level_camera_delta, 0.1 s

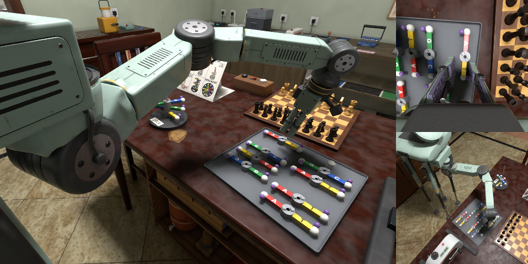R 307 380 586, -18 97 17, 71 1 70, 29. Base. Camera 461, 0 56 83, 100 -1 0

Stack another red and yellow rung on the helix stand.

R515502493501507499500 B500500500
